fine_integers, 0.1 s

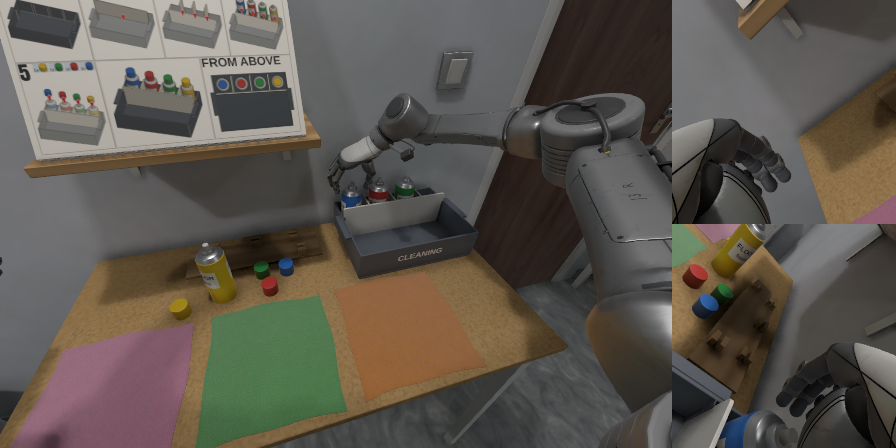R 769 -238 157, 26 -4 -96, 16 99 0, 67, tips 12 9 134, 25 92 135, 7 92 136, -12 93 132. L 488 397 249, -3 14 -99, -99 -15 1, 69, tips 12 -8 134, 25 -93 135, 6 -93 135, -11 -94 131. Base. Head -15 38. Camera 139 -22 546, 76 -20 -62, -26 -97 0
76911,-23801,15734,2361,28660,-312,6674,1182,925,13382,2514,9218,13548,690,9220,13566,-1168,9317,13179,48846,39725,24866,-23110,19915,1691,6888,1164,-822,13402,2461,-9313,13503,632,-9346,13532,-1116,-9372,13110,0,0,0,-2622,6633

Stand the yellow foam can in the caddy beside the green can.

76550,-23629,18741,2376,28671,-310,6686,1165,923,13386,2514,9318,13548,686,9240,13569,-1164,9337,13179,48844,39712,24873,-23115,19920,1679,6920,1188,-774,13403,2458,-9297,13503,629,-9304,13536,-1115,-9359,13110,0,-21,-4,-2617,6633
